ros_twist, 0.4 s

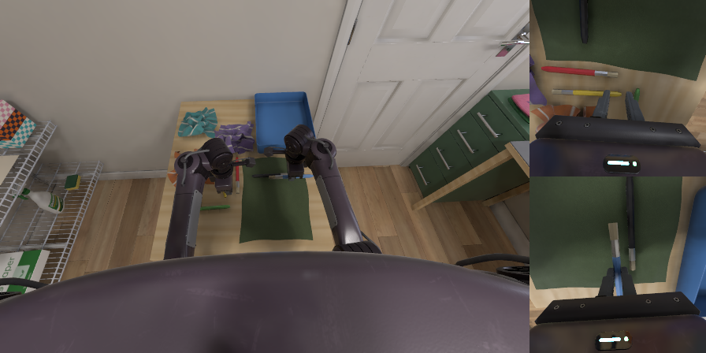R 501 -117 818, 0 -1 -100, 100 0 0, 13. L 457 111 827, 1 0 -100, -100 -4 -1, 28. Base. Camera 121 -3 1500, 49 -2 -87, -4 -100 0

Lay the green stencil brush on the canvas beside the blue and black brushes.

right_twist: {linear: {x: 0.002, y: 0.119, z: -0.024}, angular: {x: -0.01, y: -0.01, z: 0.02}}
right_gripper: {position: 0.009}
left_twist: {linear: {x: -0.094, y: 0.153, z: -0.017}, angular: {x: 0.00, y: 0.00, z: 0.00}}
left_gripper: {position: 0.028}
cmd_vel: {linear: {x: 0.000, y: 0.000}, angular: {z: 0.000}}
